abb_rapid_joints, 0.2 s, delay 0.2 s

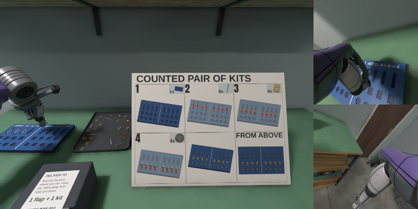R joints -52 63 134 130 106 -79 19, 332 -398 239, 17 0 -98, 98 0 17, 96, tips 15 -12 123, 21 106 124, 4 106 125, -13 107 122. L joints 126 126 -86 106 56 -78 69, 220 694 53, 1 3 -100, -8 -100 -3, 0, tips 18 -39 106, 19 -51 108, 6 -44 64, -10 -42 57. Torso joints 257. Base. Head 45 27. Camera 194 65 369, 63 63 -45, 71 -71 0
T_ROB_R: MoveAbsJ [-52.4,62.6,134.0,130.2,105.9,-78.5,18.8], vmax, fine, tool0;
T_ROB_R: g_MoveTo 96.0;
T_ROB_R: Set_thumb [15.0,-12.1,123.1];
T_ROB_R: Set_index [21.1,105.7,124.2];
T_ROB_R: Set_middle [4.0,106.4,125.3];
T_ROB_R: Set_ring [-12.5,106.8,121.6];
T_ROB_L: MoveAbsJ [126.5,126.2,-86.3,106.3,55.8,-77.6,68.6], vmax, fine, tool0;
T_ROB_L: g_MoveTo 0.0;
T_ROB_L: Set_thumb [17.6,-38.5,106.0];
T_ROB_L: Set_index [19.1,-51.4,107.9];
T_ROB_L: Set_middle [6.4,-44.3,64.3];
T_ROB_L: Set_ring [-9.8,-42.3,57.2];
Set_torso [256.9];
Set_base [0.0,0.0,0.0];
Set_head [45.1,26.5];

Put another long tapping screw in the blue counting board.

T_ROB_R: MoveAbsJ [-52.4,62.5,133.8,130.3,105.8,-78.4,18.8], vmax, fine, tool0;
T_ROB_R: Set_thumb [14.9,-12.0,123.1];
T_ROB_R: Set_index [21.1,105.6,124.3];
T_ROB_R: Set_middle [3.9,106.3,125.3];
T_ROB_R: Set_ring [-12.6,106.7,121.6];
T_ROB_L: MoveAbsJ [125.4,116.6,-87.8,91.7,52.0,-94.2,92.9], vmax, fine, tool0;
T_ROB_L: Set_thumb [17.8,-41.7,104.5];
T_ROB_L: Set_index [20.2,-48.1,105.3];
T_ROB_L: Set_middle [6.4,-44.3,64.2];
T_ROB_L: Set_ring [-9.7,-41.5,57.7];
Set_torso [258.0];
